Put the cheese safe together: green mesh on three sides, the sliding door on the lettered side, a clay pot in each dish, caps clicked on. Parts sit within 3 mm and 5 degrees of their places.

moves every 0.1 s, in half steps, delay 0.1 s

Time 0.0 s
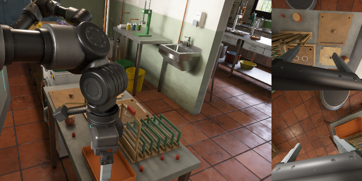C526 R491602347500600500467500595110e436525314 L442624550500600500467500594110e381544559

hold
R500498500 L500496500
R500490500e500490500 L500490500e500490500
R500480500e500480500 L500480500e500480500
R498470499e501470498 L500470500e500470500
R498462499e500462500 L500462500e500464500
R500454500e499456502 L500454500e500456500
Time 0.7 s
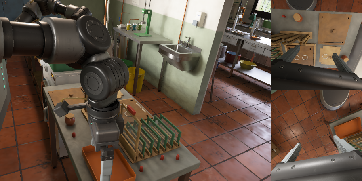C526 R491598347500600500467500595110e436521315 L442620550500600500467500594110e381540559

R500446500e496452505 L500446500e498452499
R500448500e497452503 L500448500e498452499
R500450500e499452502 L500450500e498452499
R500456500e500456500 L498456499e500454500
R500456500e500456500 L500456500e500456500
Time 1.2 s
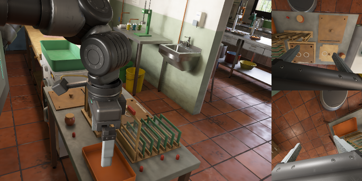C526 R491585347500600500467500595110e436509315 L442607550500600500467500594110e381528558

R500458500e501458498 L500460500e500458500
R500456500e500456500 L500458500e500456500
R500458500e501456498 L498458499e500458500
R500456500e500456500 L500454500e500456500
R498458499e501458498 L500458500e500458500
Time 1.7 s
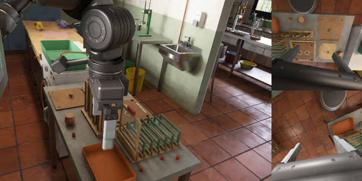C526 R491574347500600500467500595110e436498315 L442596550500600500467500594110e381517558

R500456500e500456500 L500456500e500456500
R500454500e500454500 L500454500e500456500
R500454500e499454502 L500454500e500454500
R500454500e500456500 L497456500e500456500
R499458502e501458498 L498458499e500456500
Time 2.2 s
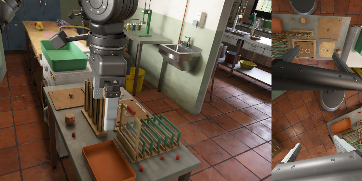C526 R491562347500600500467500595110e436486315 L442585550500600500467500594110e381505558

R499456502e500456500 L500456500e500456500
R498458499e500456500 L500458500e500458500
R501456498e500456500 L500456500e500456500
R500456500e500456500 L500454500e500456500
R500456500e500456500 L500456500e500456500
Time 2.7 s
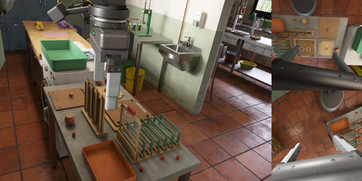C526 R491551347500600500467500595110e436475315 L442573550500600500467500594110e381494558

R500458500e501458498 L500458500e500458500
R500460500e501460498 L500460500e502458501
R500466500e503462497 L500466500e500462503
R500476500e504468495 L500476500e502470504
R498486499e503482497 L500486500e500482503
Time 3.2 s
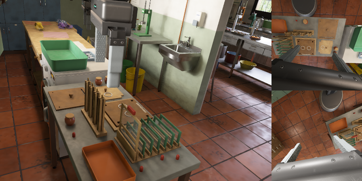C526 R491541347500600500467500595110e436464315 L442563550500600500467500594110e381483558

L500494500
hold
hold
hold
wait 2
R500500494501502498500
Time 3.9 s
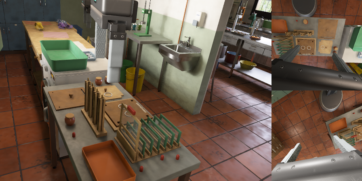C526 R491539347500600500467500595110e436462314 L442561550500600500467500594110e381481559

R498504485504502498500
R495506475506504500500
R495510466507504498500e481514464
R493514459510506498500e474520456
R490522457514506496500e471530445
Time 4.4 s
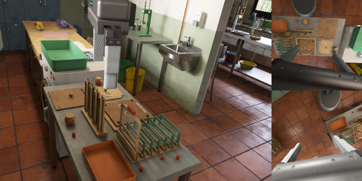C526 R491540342501600504470497595110e434465309 L442561550500600500467500594110e381481559

R487528457514506496500e469540438
R484536457517506496500e469550433
R483546459518506497500e468560430
R482556466523506498500e470570431
R482568479525504498500e474584432
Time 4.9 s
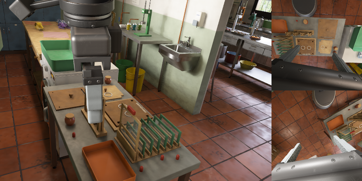C526 R487548331505598518475484595110e426476293 L442561550500600500467500594110e381481559

R483576495527500500500
R482582511527496500500
R484588531528494501500
R485590551527492502500e513620464
R485592572527490505500e528622480
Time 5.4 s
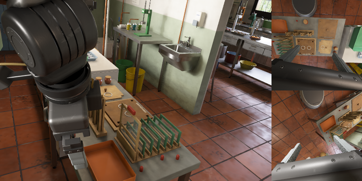C526 R483569331505591541474461588110e422502277 L442561550500600500467500594110e381481559

R483590592526486507500e542630492
R482584609525482508500e554630508
R477574626523478507500e565620523
R471566639520474507500e575614542
R467550647516470503500e589596559
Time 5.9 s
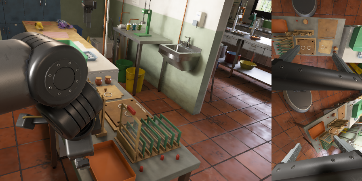C526 R478592356492579561466441573110e434535276 L442561550500600500467500594110e381481559

R458540652511464502500e596584576
R451528651510460498500e600568590
R446518644507458495500e599552603
R438512635502456491500e598530612
R435506623499454486500e596510621
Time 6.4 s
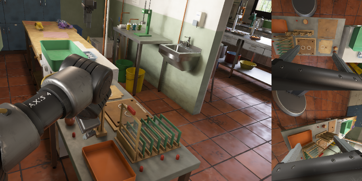C526 R467601394471573562446434552110e458556297 L442561550500600500467500594110e381481559

R433504607496454483500e588492625
R434504591493454481500e579478628
R437506572490454478500e570462630
R441508558488454474500e558452628
R450508542487458473500e547438626
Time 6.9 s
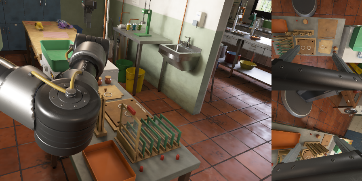C526 R450603421460580544420446526110e480553329 L442561550500600500467500594110e381481559

R461510530487460473500e534436620
R470512516485462471500e523432613
R479512508485466471500e514432608
R489512501485470471500e504432596
R498508496485472471500e500434588
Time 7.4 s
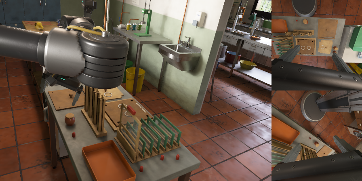C526 R440606428471593520405470500110e488537360 L442561550500600500467500594110e381481559

R502508491487474473500e492438578
R508506491489478477500e486444568
R511504491489482479500e487452558
R514502491490484481500e486458552
R511502491493488483500e487468542
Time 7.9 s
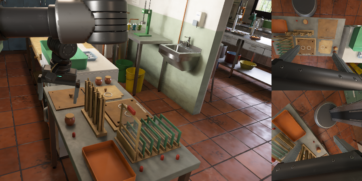C526 R441608426490599505402491481110e486522379 L442561550500600500467500594110e381481558

R509502492495492488500e489476530
R507500495497494492500e491484519
hold
R501500498498498499500
hold
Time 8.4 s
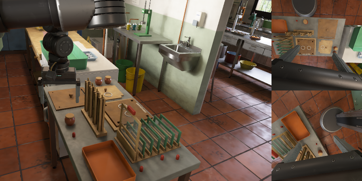C526 R444609425500600500403500474110e484516386 L442561550500600500467500594110e381481559

hold
hold
B500500501
B502500506
B504500515
B506500525
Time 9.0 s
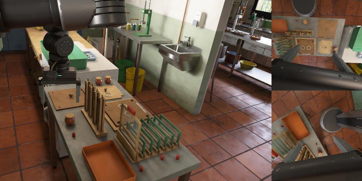C526 R444608426500600500404500473110e484516387 L441561551500600500466500594110e381481559

L499502504 B508500534
R499500504 B511500543
B513501551
L499500502 B515501559
B516501564
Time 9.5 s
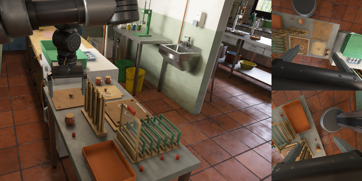C526 R447609441500600500409500458110e492516406 L424561565500600500452500588110e366481563

L497500500 B518501570
R499498502 B519501576
B520502580
L497500503 B520502582
R497500500 B521502582
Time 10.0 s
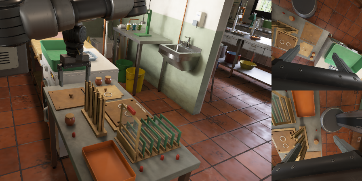C526 R446608470500600500424500435110e498516447 L390561582500600500430500572110e335481565

B521502582
B521502582
B520502580
B519502575
B518502572
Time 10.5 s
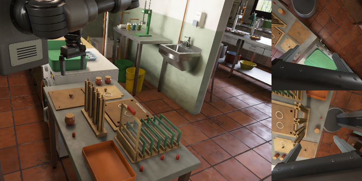C526 R436609500500600500447500415110e492516494 L349561591500600500412500547110e302481557

B517501566
B515501560
L503498497 B513501555
B512501548
L501498498 B510501538
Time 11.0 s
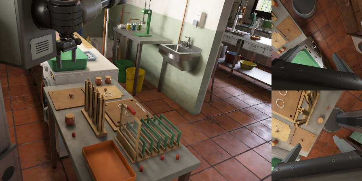C526 R422609519500600500467500405110e478516528 L317561588500600500403500526110e278481544

L503498500 B507501529
R504500498 B504501519
L504498498 B502501510
L505498497 B502501501
B504501489
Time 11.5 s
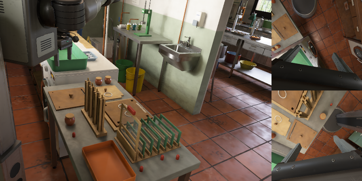C526 R417608525500600500475500403110e471516540 L307561586500600500402500518110e270481537

B508500476
L503502505 B512500464
R505502504 L506502508 B515500453
B518500442
R506500500 L507498501 B521499433
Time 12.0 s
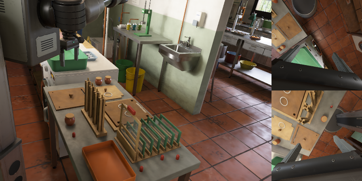C526 R427608526500600500464500407110e480516536 L324561599500600500404500529110e280481552

B524499425
B526499420
L504500501 B527498417
R503500500500502500500 B527498413
B527498414
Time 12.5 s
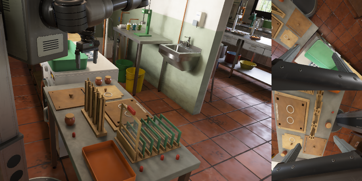C526 R451608523500600500441500420110e504516520 L372561620500600500416500554110e314481586

L501498496 B527498418
B525498422
R497500497 B523498427
B520498436
B517499448
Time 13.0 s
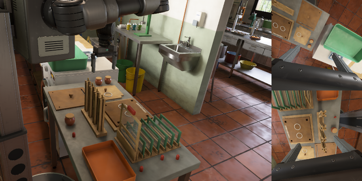C526 R474609512500600500420500439110e524516494 L424561628500600500433500575110e361481611

L494498498 B514499458
L493498499 B511499470
R496498502500498500500 B507499481
L494500500
L493500502
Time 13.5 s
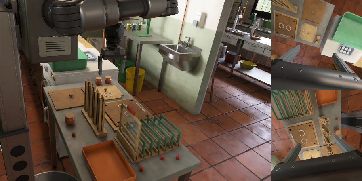C526 R483609506500600500414500449110e531516480 L447561627500600500443500582110e386481618

hold
hold
R500500500
hold
hold
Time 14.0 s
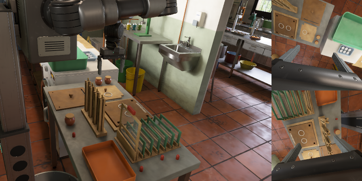C526 R482608507500600500414500449110e531516480 L446561627500600500443500582110e385481619

hold
hold
R492506479495500496460e490488515 L506520487500514500460 B500500500
R484516454488500492460e470474537 L517544472500530500460
R477526429479500487460e449468564 L523564459500546500460
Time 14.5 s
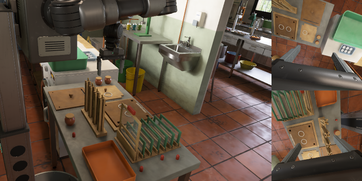C526 R481609504502600498414500449110e530515481 L447564625500600500448500585099e386481619

R473534418473502485460e439490579 L525574456500558500460
R476536431478502486460 L524574454500566500500e538542517
R483534456485500492473 L524570457500568500500
R493524478493500496500 L524566457498568499500e538548514
R499514492 L526566459498568499500e540548511
